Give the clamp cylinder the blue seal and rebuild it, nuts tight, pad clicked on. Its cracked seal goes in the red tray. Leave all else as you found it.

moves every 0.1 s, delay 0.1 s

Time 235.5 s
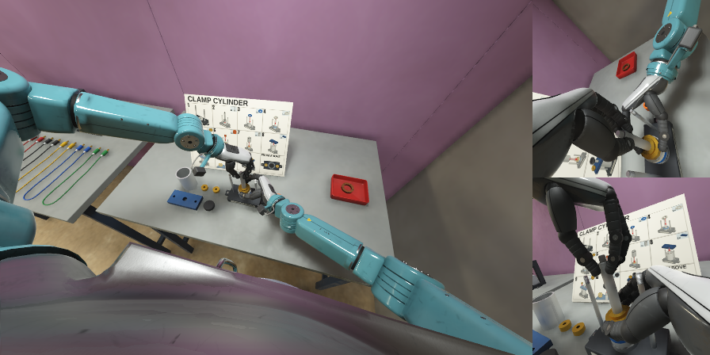C554 R479639337416550522514481597032t517523625i521567625m504575626e567601256 L478620337499600500407499463007t515465624i523445625m506442626e397538307 E514554

Rt499503499i500502500m500495499 L500499501500466500500
Rt499506499i499500500 L500499501501458500500
Rt499510498i499497499m500494498 L501498501501451500500
Rt500514498i500494499m500492498 L501498501501448500500
Ri500495499 L501498500501447500500e535520517
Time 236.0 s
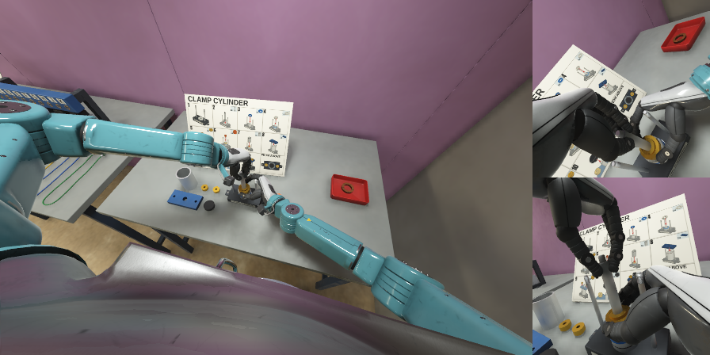C554 R479639337416550522514481597033t517523624i521568625m504575626e567602256 L478620338500600499452499412007t515465624i523445625m506442626e397550306 E514554

Rt500512498m500491498 L500498500500447500500
Rt499509498i500501500m501492498 L500498499500458501500
Rt499506498i500502500m501493498 L500499499500478501500
Rt499504499i500503501 L500499499500493501500
Rt499504499i500503501m500494498
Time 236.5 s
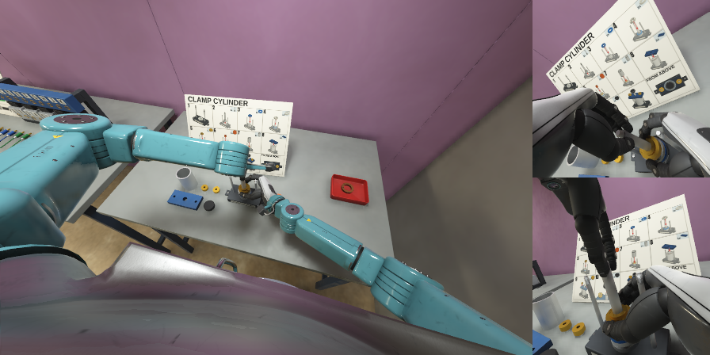C554 R479639337416550522514481597032t517524625i521566624m504575626e566602256 L478620338501600500527500404006t515465624i523445625m506442626e412560312 E514554

Rt499506499i500501500m500493498 Lt503487496m500510495
Ri500499500 Lt502489497i499505498m500508496
Rt499508499 L501499500500502500500t501496499i500502500m500503499
Rt500509498i500498499 L500499500500504500500t499500500i500499500m499499500
Ri500498499 L500499500500510500500t500501500i500499500e492493499
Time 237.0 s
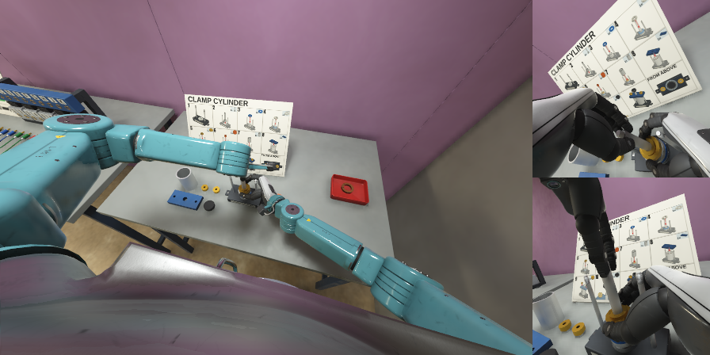C554 R479640337416550522514481597033t517523624i521568625m504575626e567602256 L478620338500600500527500404007t515466624i524445625m506442626e413560312 E514554

Rt500507499i500499500 L500500500500517500500t500501500i500498500m500498500
Rt500508498 L500501500500532500500t500502500i500498500m500498500
Rt500509498i500499500m500493498 L499501500500547500500t500505500i500494500m500494500e463481485
Rt500508499 L498501499500555500500t500507500i500492500m500494500
R500500500t500507499i500501500 L499501498499557500500t500505500m501496499
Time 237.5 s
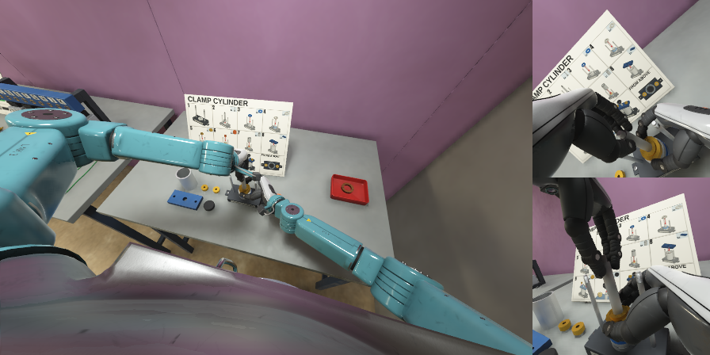C554 R479640337416550522514481597032t517523624i521566625m504575626e567602256 L479620338500600500481500402015t515469624i524441625m506438626e403554309 E514554

R500500500t500506499 L500501499499550500500t500501500e483476492
Rt500506499m501494499 L500500501500540499500t500498500
Rt500505499i500501500 L500500501499535499500e503476505
L500501500499532499500
Ri500501500 L500500501500529500500
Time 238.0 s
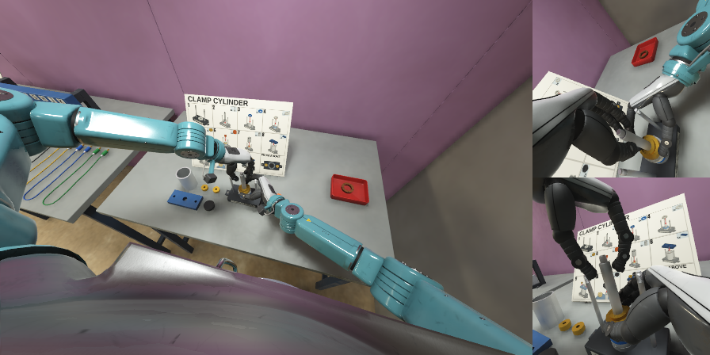C554 R479640337416550522514481597033t517523625i521567625m504575626e567602256 L478621337499600499414499449023t515472624i524435626m507434625e395542306 E514554

Rt500506499 L500500501500528500500e507499505
Rt500507499i500499500 L500500501500527500500
Rt500508498 L499501499500531500500
L500500499500538500500
Rt500507499 L501500499499544499500
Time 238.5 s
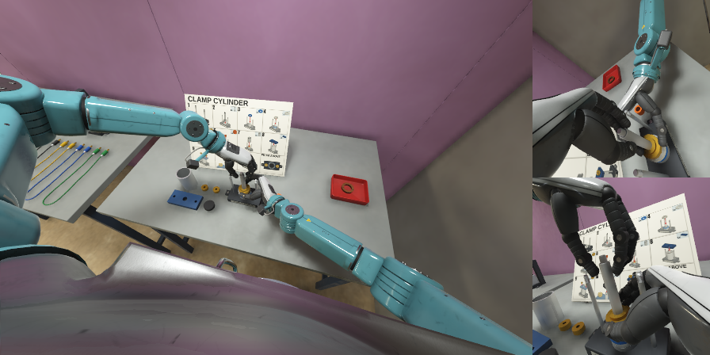C554 R479640337416550522514481597033t517523624i521567625m504575626e567602256 L478621338499600500400499499022t515472624i524435626m507434625e399542308 E514554

Rt500508499m500493498 L501500500499550499500e533513517
Ri500499500 L501501500500554500500
L501500500501557500500
Rt500507499i499500500 L500500500501557500500e551502517
Rt500505499i500501500m501494498 L500500500501557501500
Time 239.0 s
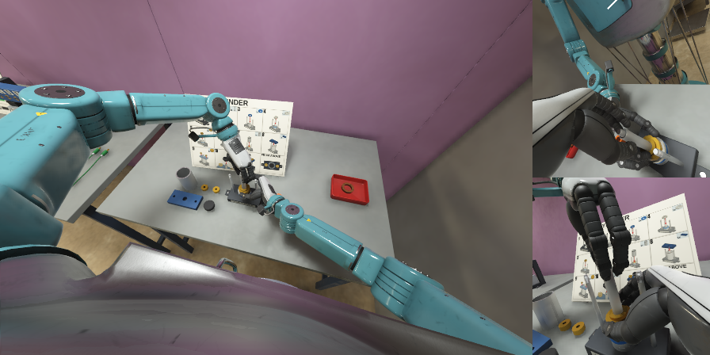C554 R479639337416550522514481597032t517523625i521566625m504575626e567602256 L478621338501600500438500579022t515472624i524435626m507434625e416549316 E514554

Rt500504499i500502500 L500500501501557501500
Rm501495499 L500501501501557502500e544497506
Rt500505499m500495499 L499500501501557502500
Rt500509499i500498500m500494499 L499499501501558501500e527490502
Rt500512497i500496499m500493498 L499500500501555501500
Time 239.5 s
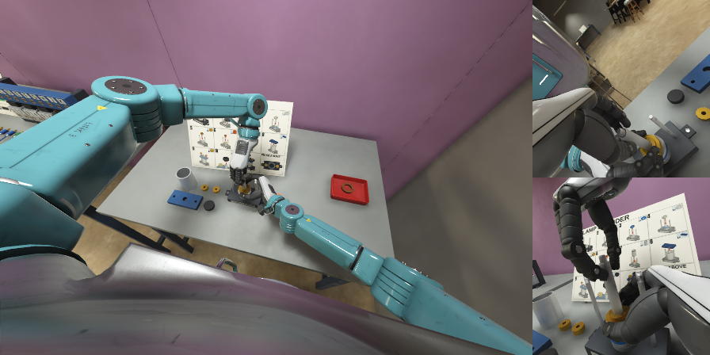C554 R479640337416550522514481597034t517522624i521568625m504575626e566602256 L479621338501600499536500593022t515472624i524435626m507434625e439548321 E514554

L499500501501537501500
Rt500510498i500499500
Rt500508499
Rm501492498 L500500500501500500500
Rt500508499i500501500m501493498
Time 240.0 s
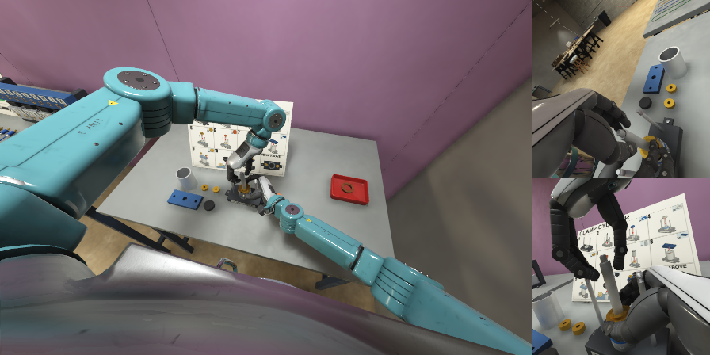C554 R479639337416550522514481597031t517523624i521566624m503575626e567602256 L478621338500600499579500561022t515472624i524435626m507434625e444546321 E514554

Rt500506499i500502501
Rt500504500i500503501m500494499 Lt500495500i500505500m500505500
Rt500503500
Ri500502500m500495499 Li500506500m500505500
Rt499503499 Lt500496500i500506500m500505500
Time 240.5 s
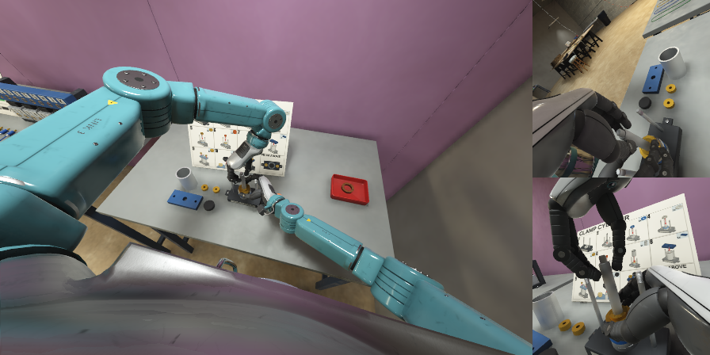C554 R479639337416550522514481597034t517522625i521568625m504575626e567602256 L478621338500600500579500561015t515469624i524438626m507438625e444545321 E514554

Lt500496500i500506500m500505500
Rt499503499i500501500m501496499 Lt500501500i500506500m500505500
Lt501497499i499502499m500501499
Rt500507499i500499500m501495499 Lt501490497i499504498m499503498
Rt500510498i500496499m500494498 Lt502483495i498506497m499505497
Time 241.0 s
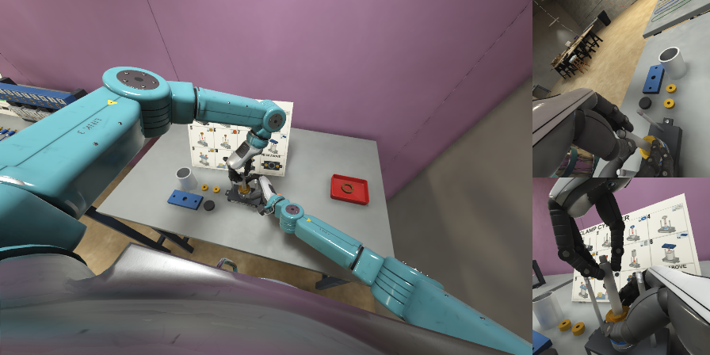C554 R479639337416550522514481597035t517522625i521570625m504575626e567602256 L478621338500600500579500561010t515468625i524444626m507442626e444545321 E514554

Rt500511498 Lt502484495i498507497m499507497
Rt500509498 L500499500t501485495i498508497m500508497
Rt500508499 L500496500500499500500t501487496i499507497m500506497
Rt500507499 L501495501500494500500t501490497i499506498m500505498
L500496501500488500500t501488496i499507498m500506497
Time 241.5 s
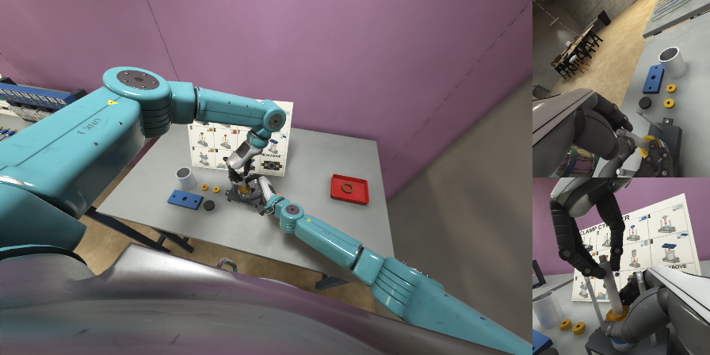C554 R479639337416550522514481597032t517523624i521566624m503575626e567602256 L478620338500600500579500562007t515465624i524444625m506442625e444545321 E514554

Ri500501500 L500498500500477500500t501486496i498507498e496501500
Rt499506499m501494499 L500498500500463500500t502485494i498508497m499508496
Rt499505499 L500498500500452500500t503485495i498507497
L500498500500449500500e474504498
L500498500500449499500
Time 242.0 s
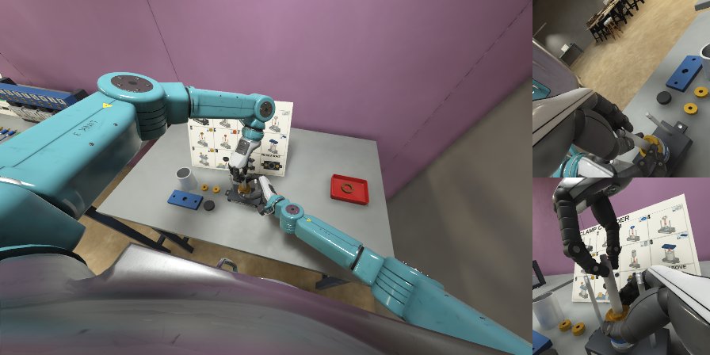C554 R479639337416550522514481597033t517523625i521567624m504575626e567602256 L478620338500600500537500593006t514465624i524445625m506442625e439548321 E514554

L500498499500448499500
Rt499507498i500499500 L500498499500448500500e455499491
Rm500493498 L500498500500448500500
Rt499508498 L500498500500448499500e454494486
Rt499510498i500497500m500492498 L500498500500448499500
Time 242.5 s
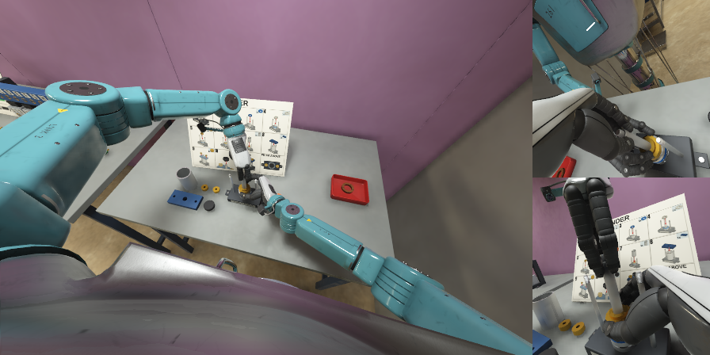C554 R479639337416550522514481597032t517524624i521567624m504575626e567602256 L479620338499600500446499584006t514465624i524445625m506442625e419548317 E514554

Rt499513497i499495499m500491497 L499498500500449499500
L500498500501450499500e465487483
Rt499511498i500498500m500491498 L500498500501454500500
Rt499510498i500499500 L501498499501462499500e485479492
Rt499509499i500500499m501492498 L501498499501470499500
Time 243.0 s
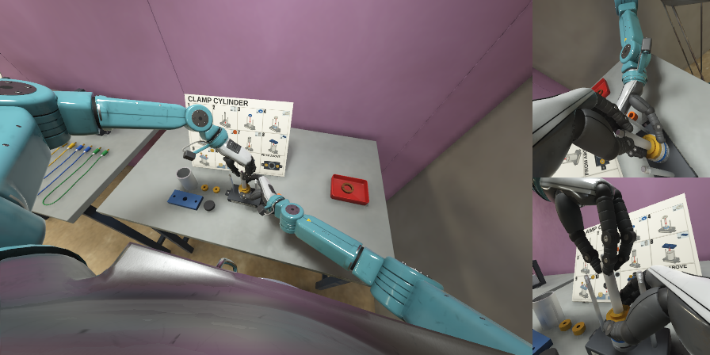C554 R479639337416550522514481597030t517525624i521565624m503575626e567602256 L478620338499600500400499509006t514465624i524445625m506442625e400543309 E514554

Rt499506499i500501500 L500498499500473500500e495487497
Rt499505499i500502500m501493498 L500498498499472500500e492503494
Rt499504499 L501498499499471499500e488519490
L500498500500470499500
Rt499507499m500492498 L500498501501467500500
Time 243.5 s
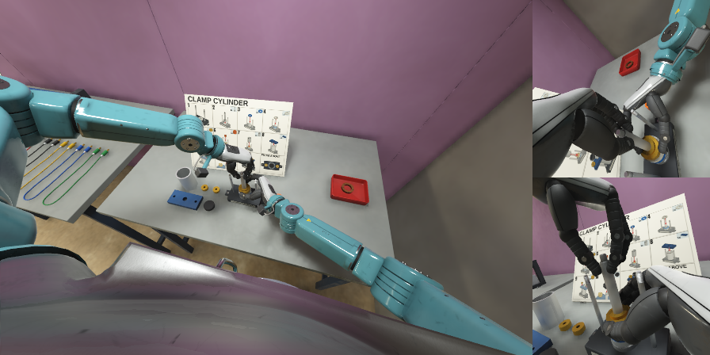C554 R479640337416550522514481597032t517523624i521567624m504575626e567602256 L479620337499600499410499457006t514465624i524445625m506442625e395541306 E514554

Rt499510498i500498500 L501498501501459501500
Rt499511498i500497500m500491498 L501498501501452500500
L500498501501448499500
Rt499510498 L500498501501447500500
Rt499507499i499500500m501492498 L501498500501447501500e541520519
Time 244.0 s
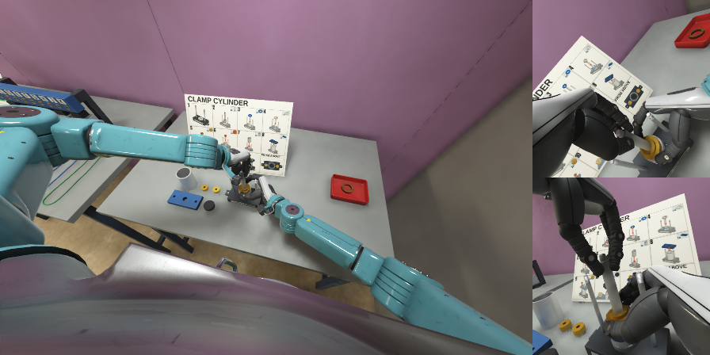C554 R479639337416550522514481597031t517524624i521566625m504575626e567602256 L478620338500600499464499407006t514465624i524445625m506442625e399553306 E514554

Rt499506499i500502500m501493498 L501498500500453501500
Rt499504499 L501498500500471501500
Rt499503499i500502500 L500499499
hold
Rt499507499i500499500
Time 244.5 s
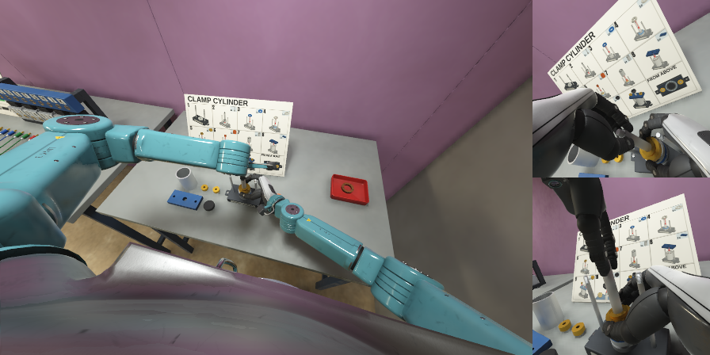C554 R479639337416550522514481597033t517523624i521567625m504575626e567602256 L479620338500600500527500404006t514465624i524445625m506442625e413560312 E514554

Rt499512498i500495499m500492498 Lt504486495
Rt499517496i500493498m500490497 L500498500500501500500t502493498i499503499m500504498
Rt499515497m500490498 L500499500500503500500t500501500i500499500m500499500
Rt499513497i499498500m500491498 L500499500500508500500
Rt499510498i500501501 L500499500500514500500t500502500i500499500m500499500
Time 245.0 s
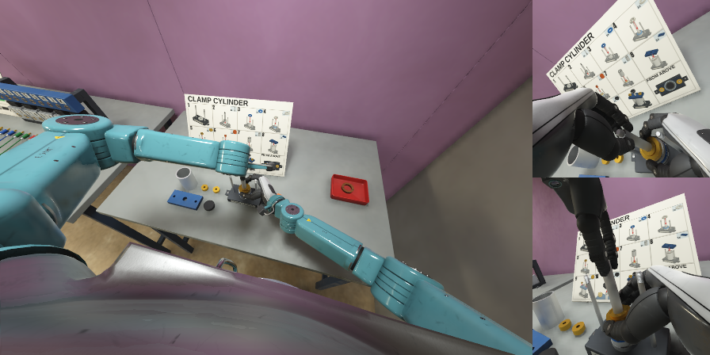C554 R479640337416550522514481597030t517525624i521564624m504575626e567602256 L479620338500600500524500403009t514466624i524443625m506441625e413560312 E514554

Rt499508498m501492498 L500500499500527500500t500502500i500498500m500498500e477487493
Rt499506499i500502500 L499501500500543500500t500503500i500497500m500497500
Rt499504499i500503500m501493498 L499502500500554500500t500506500i500492500m500494500
R500500500t500504500i500504501m501494499 L499502499499557500500t501504500e466477483
R500500500t500503500i500502501 L500501499499552500500
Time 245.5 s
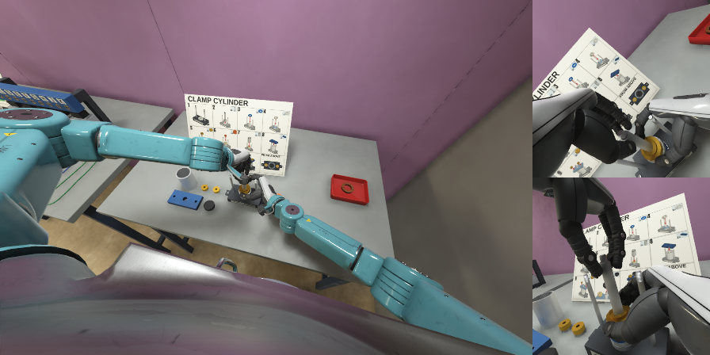C554 R479640337416550522514481597033t516523624i521567625m504575626e567602256 L479620338499600500457499410020t514472624i524438625m506436625e400554307 E514554

Rt500506499i500499500m500493499 L500500500500543499500t501500500i499498500e491475498
Rt500506499 L500500500500537499500m501500500
Rt500504499i500500499m500495499 L499500500499533499500
Rt500503499i500502500 L500500501499530499500
L500500502500529500500
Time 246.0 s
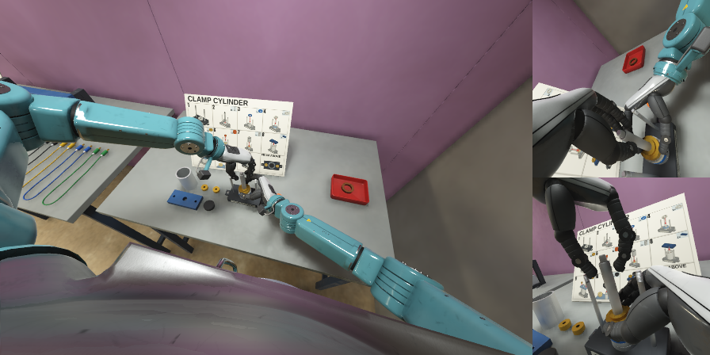C554 R479640337416550522514481597034t516522625i521568625m503575626e567602256 L478620338499600500408499461023t515472624i523434625m507434625e395541306 E514554

Rt500505499i500500501 L500500501500529500500e509501506
Rt500509498i500497499m501494498 L500501500500531500500
Rt500512498i500495499m501493498 L500501499500538500500
Rt500511498 L501501499500544500500
Rm500492498 L502500499499549499500e532512517
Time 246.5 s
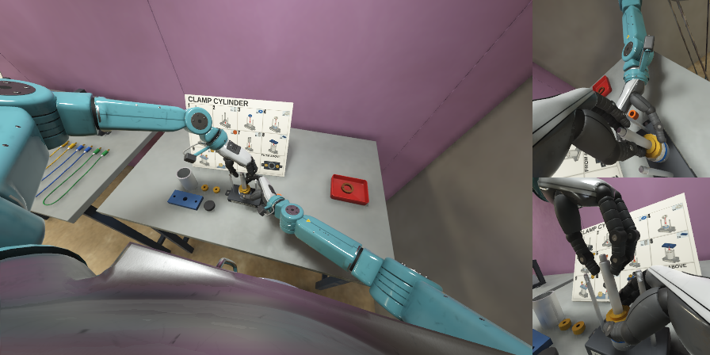C554 R479640337416550522514481597032t516524624i521566624m504575626e566602255 L478621338499600500402499521023t515472624i523434625m507434625e401544309 E514554

Rt500508498i500501500 L501500499500554500500
Rt500507499m500493498 L500500500500557500500
Rt500505499i500503500 L500500500500557501500e551504516
Ri500502500 L500500500500557501500
Rt500507499 L500500501501557501500e549497509
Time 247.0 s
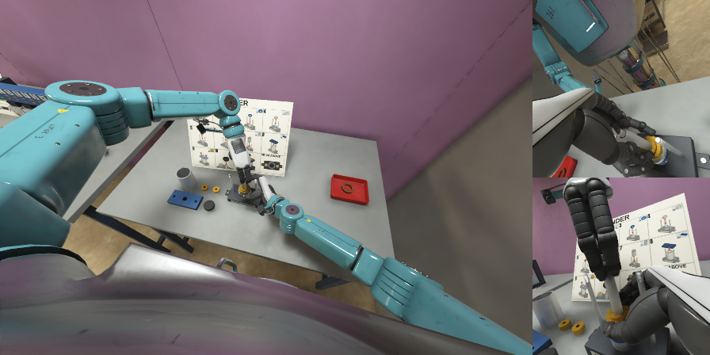C554 R479640337416550522514481597033t516523624i521567624m503575626e567602255 L479621338501600500464501593023t515472624i523434625m507434625e421549318 E514554

Rt500509498i500498500 L500500501501557501500
Rt500511498i500497500m501492498 L500500501501557501500
L499501500501557501500e528492502
Rt500510498 L499500501502556501500
Rt500508499i500501500m500493498 L499499501501539501500
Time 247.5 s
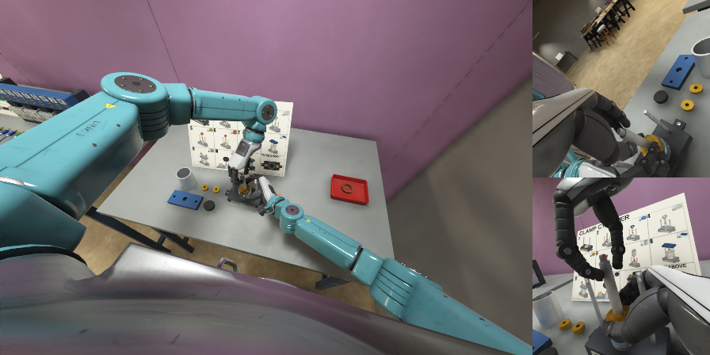C554 R479640337416550522514481597031t516524624i521565624m504575626e566602255 L479621338501600499561500579023t515472624i523434625m507434625e442547321 E514554

Rt500506499i500502500 L500500501500517501500
Rt500505499m500494498
Rt500504499i500502500
Rt500505499
Rt500508498i500499500 Lt500496500i500505500m500505500
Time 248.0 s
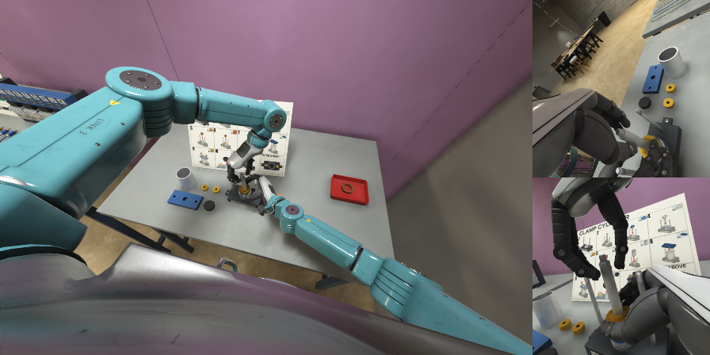C554 R479640337416550522514481597033t516523624i521568624m503575626e566602255 L479621338500600499579500561023t515472624i523434625m507434625e445545321 E514554

Rt500512498i500496500m501493499 Lt500495500
Rt501514497i499495499m501492498 Li500505500m500505500
Rt500513497 Lt500496500i500506500m500506500
Rt500509498i499500500 Lt500496500i500505500m500505500
Rt500507499i500502501m501492498 Lt500496500i500506500m500501500
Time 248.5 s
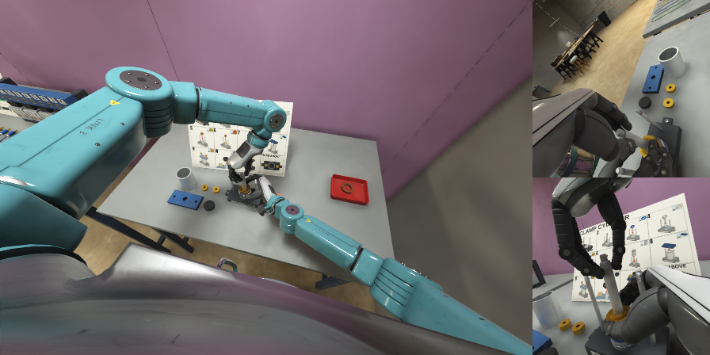C554 R479640337416550522514481597030t517524624i521565624m504575626e566602255 L479621338500600500579500561011t515467624i524441626m507441626e445545321 E514554

Rt500506499m501493498 L500500500t500498499i500502499m499502499
Rt500505499i501502500 Lt500492497i499504498m499505497
Rt500504499i500503500 Lt501489496i499505497m499507496
Rt499503500m500494499 Li499505498m500506497
Rt499504499i500501500 L500499499m500506498
Rt500509499i500498500m500493499 L500496499501499500500
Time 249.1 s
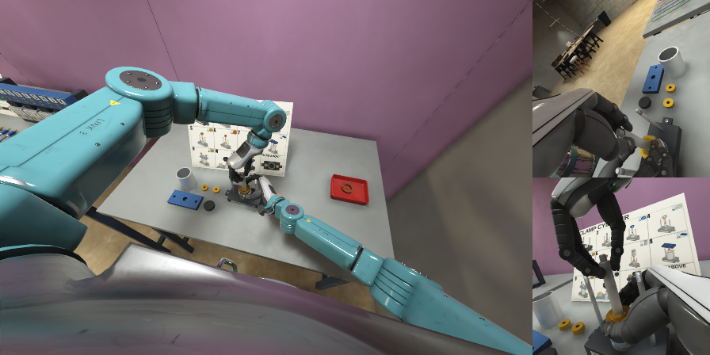C554 R479640337416550522514481597034t517522625i521568625m504575626e566602255 L479621338500600500579500561007t515465624i524443625m506442625e444545321 E514554

Rt500510498i500497500m500493498 L500495499501495500500
L500496500500488500500t501490497i499506498m500507497
Rt500507499i500499500 L500498500500478500500t501488496e495501500
Rt500505499i500501500m501494498 L500498500500464500500t501486496i498506498m499508496
Rt499504499i500502500 L500498500500454500500t502486495i498506498m499509496
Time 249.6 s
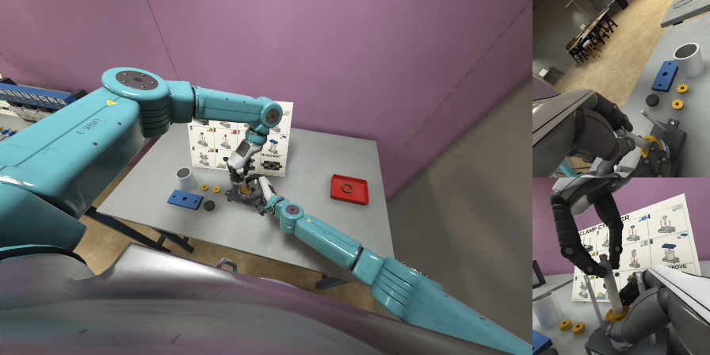C554 R479640337416550522514481597032t517523625i521567625m504575626e566602255 L479620338500600501562500579007t515465624i524444625m507442626e443545321 E514554

Rt499503499m500495499 L499498500500449499500e474504499
Rt499505499 L499498499500448499500
Rt499509499i500498500m500494499 L500498500500448499500
Rt500513498i500495499m500492498 L500498500500449500500e458499492
Rt500513497i500494499 L500498500500449500500
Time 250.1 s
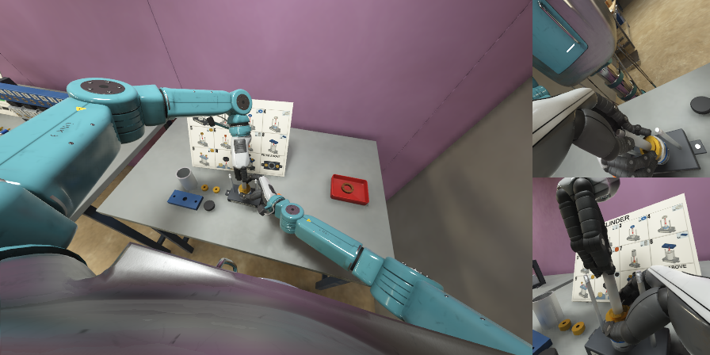C554 R479640337416550522514481597033t517523624i521568625m504575626e567602255 L478620338500600501474499597007t515465624i524444625m506442626e429548320 E514554

Rt499509498i500498499 L500498500500448499500e453494486
Rt499506498i500501500m501493498 L500498499500448499500
Rt499505499i500503500 L500498499500448499500
Rt499504500i500503501 L500498499501450499500e462487481
Rt499507499i500501500m500492498 L500498500501453499500
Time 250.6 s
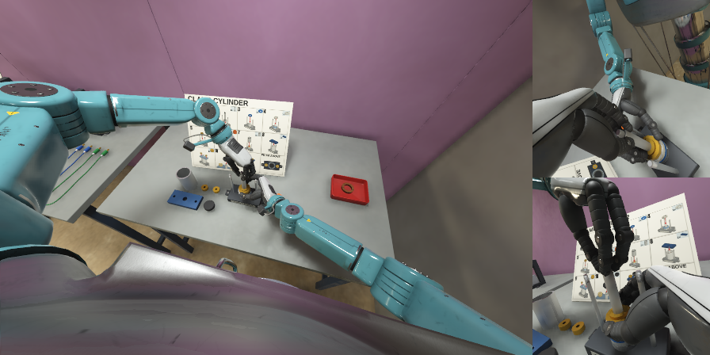C554 R479640337416550522514481597032t517523624i521567624m504575626e567602255 L478620338499600500406499535007t515465624i524444625m506442626e406546312 E514554

Rt499509498i500498500 L501498500501462499500e485478492
Rt499507498m500493498 L501498499500470499500
Rt499506499i500499500 L500498499500474500500
Rt499505499 L500499498500474500500e494495496
Rt499506499i500501500 L501498498500473500500e489513492
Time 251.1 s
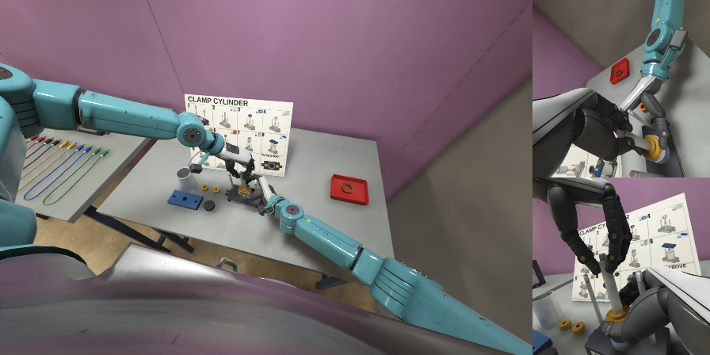C554 R479640337416550522514481597032t517523624i521567625m504575626e566602255 L478620338499600500403499474007t515465624i524444625m506442626e399536308 E514554

L501498500500472500500e487527489
Rt499507499 L500498501500471500500
Rt499508499i500499500 L499499501500464500500
Rt499509498i500498499m501493498 L500499501501455500500
L501498501501450500500
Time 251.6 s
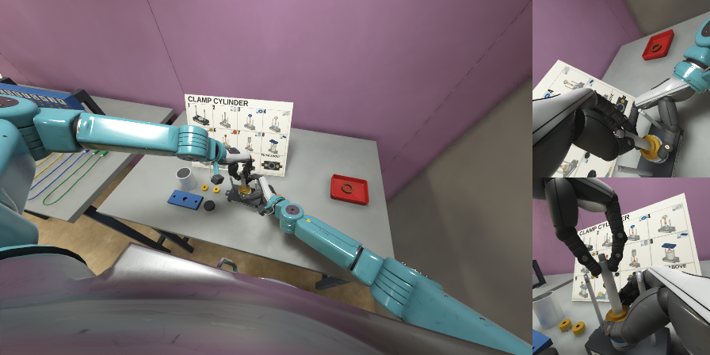C554 R479640337416550522514481597032t517523625i521567625m504575626e566602255 L478620337499600499433499426007t515465624i524444625m506442626e395546305 E514554

Rt499508498i500499500 L501498501501448500500e528520515
L501498500501447500500
Rt499510498i499498500m500491498 L501499500501448500500e542518518
L500499499500461501500
L500498499500481502500
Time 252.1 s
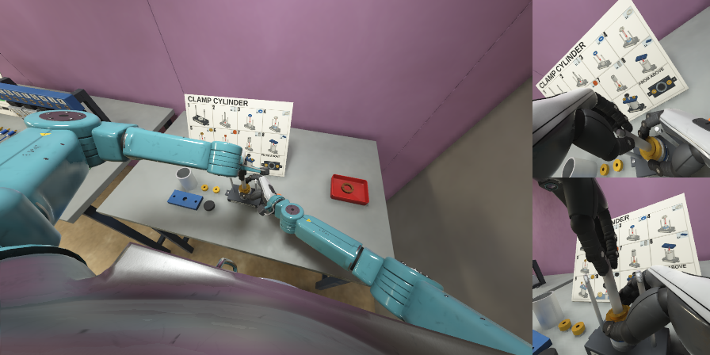C554 R479640337416550522514481597031t517524624i521566624m504575626e566602255 L479620338501600500518500402007t515465624i524444625m506442626e409557311 E514554

Rt499509498i500499500m500492498
Rt499508499i501500500
hold
Rt499507499i500501500m501493498 Lt502490497i499505498m500507497
Rt499506499 L500499500500502500500t500497499i500501499m500502499
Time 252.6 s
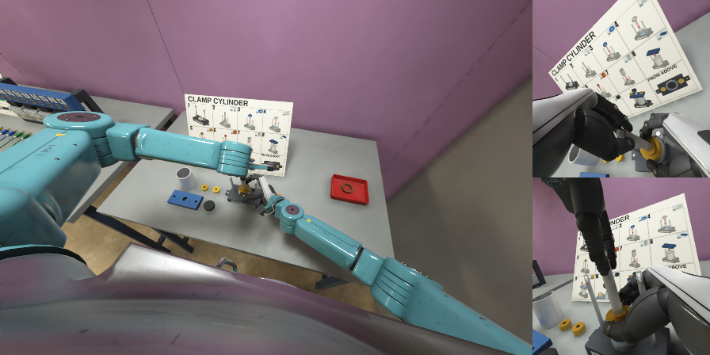C554 R479640337416550522514481597032t517523624i522566624m504575626e566602255 L478620338500600500527500404007t515465624i524444625m506442626e413559313 E514554

Rt499505499i499502500 L500499500500505500500t500501500i500499500m500499500
Rt499504499m500494498 L500499500500511500500t500501500i500498500m500499500
Rm500494499 L500500500500520500500t500501500i500498500m500498500
Rt499507499i500499500 L499501500499534500500t500502500i500497500m500497500
Rt499510498i500497500m501493499 L499501499499546500500t500505499i500493500m500493499e464481485
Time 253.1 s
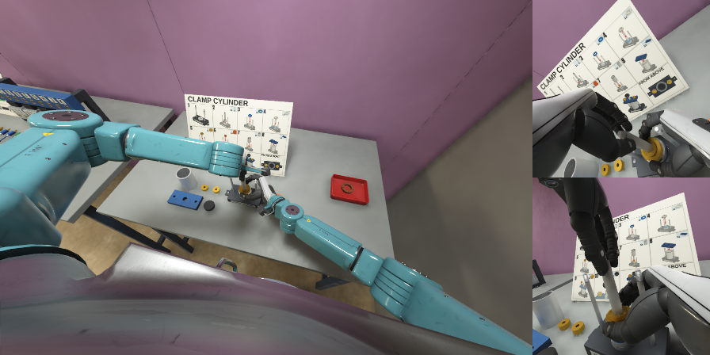C554 R479640337416550522514481597033t517523624i521568625m504575626e566602255 L479620338500600500505500400012t515468624i524442625m506440626e409558311 E514554

Rt500512498i500496500m501492498 L499501499500552499500t500506500
R500500500t500510498i500498500 L500501499500552499500t500504500i500495500
Rt500508499i500501500m500492498 L499501500499548500500t500501500m500499500e483478492
Rt500505499i500502500m500493498 L499501500499544500500t500499500e495472501
Rt500503499i500503500m500494498 L500501500499538499500
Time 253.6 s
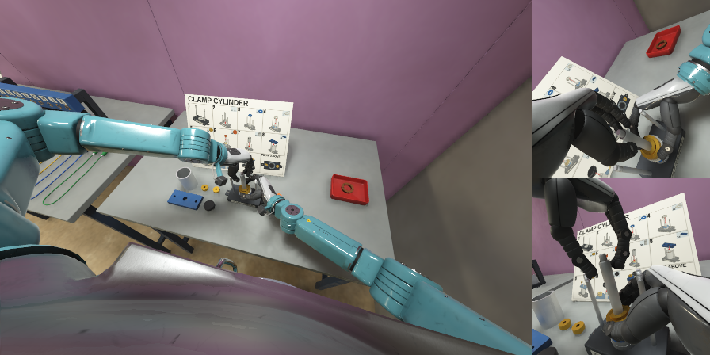C554 R479640337416550522514481597032t516523625i521566625m504575626e566602255 L478621337498600500425499433024t515473624i524434625m506434625e395547305 E514554

L500500501500532499500
Rt500503500m501495499 L499500501500528499500
Rt500507499i500499500m501494499 L500500501500526500500
Rt500512498i500496500m501493499 L500500501500529500500e504516502
Rt501513497i500495499m500492498 L501501500500535500500e505530501
